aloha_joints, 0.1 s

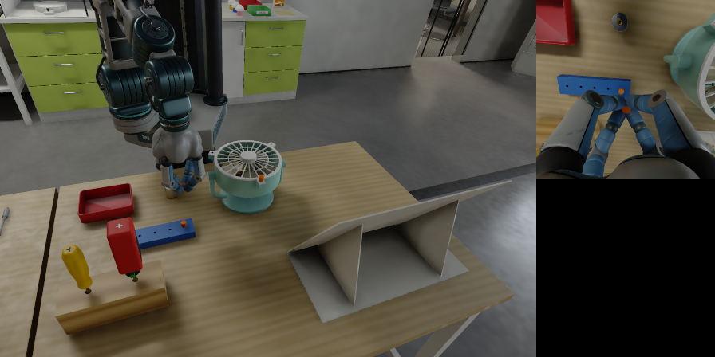R joints 7 -48 4 120 0 56 -33, 457 186 147, -1 0 -100, 27 96 0, 8, tips 0 -13 157, 14 0 158, 0 14 157, -13 0 156. Torso joints 570. Base. Camera 1037 393 654, -78 -1 -62, -7 99 8
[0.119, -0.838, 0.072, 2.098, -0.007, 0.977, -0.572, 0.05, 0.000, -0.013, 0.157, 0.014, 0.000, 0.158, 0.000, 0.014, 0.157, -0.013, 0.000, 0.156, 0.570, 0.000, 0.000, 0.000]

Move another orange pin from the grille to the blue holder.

[0.159, -0.800, 0.180, 2.120, 0.004, 0.840, -0.606, 0.00, 0.001, -0.004, 0.153, -0.002, 0.000, 0.149, 0.003, -0.003, 0.148, 0.001, 0.000, 0.148, 0.570, 0.000, 0.000, 0.000]
